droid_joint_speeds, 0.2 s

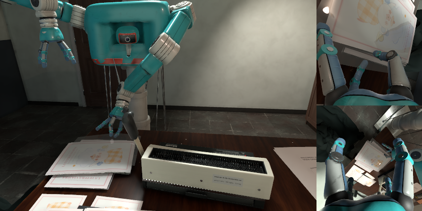R joints 102 64 -92 118 106 -76 -19, 390 -201 1127, 0 0 -100, 0 100 0, 126, tips 0 -73 123, 72 0 123, 0 72 123, -72 0 123. L joints 73 4 -120 92 -158 67 128, 365 -11 796, 58 -15 -80, 78 -16 60, 21, tips 0 21 123, 94 0 110, 0 -14 123, -94 0 110. Torso joints 558. Camera 1138 339 1252, -92 -17 -36, -17 98 -3

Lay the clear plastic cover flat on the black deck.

[0.00, 0.00, 0.00, 0.00, 0.00, 0.00, 0.00, 0.00, 0.000, 0.000, 0.000, 0.000, 0.000, 0.000, 0.000, 0.000, 0.000, 0.000, 0.000, 0.000, -0.03, -0.02, -0.03, 0.02, -0.17, 0.13, 0.09, 0.90, 0.000, -0.019, 0.002, 0.000, 0.000, 0.000, 0.000, 0.014, 0.004, 0.000, 0.000, 0.000, 0.000]
